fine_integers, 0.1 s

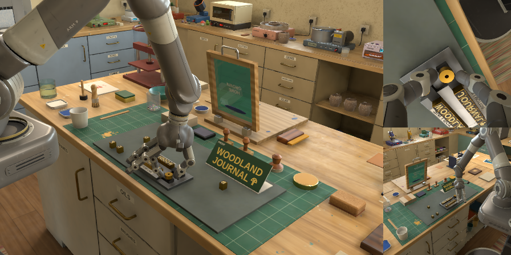R 471 -171 53, -10 11 -99, -67 73 15, 28, tips 0 -27 176, 30 124 157, 0 24 178, -30 125 157. Base. Camera -332 -832 693, 74 53 -42, 59 -81 2
47105,-17087,5283,11217,-28688,-2172,2770,0,-2702,17608,3034,12429,15700,0,2397,17811,-3034,12452,15680,0,0,0

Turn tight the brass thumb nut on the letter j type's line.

47112,-17093,5371,11191,-28701,-2166,2231,0,-2202,17608,3034,12460,15672,0,1997,17810,-3034,12482,15653,1,-1,2
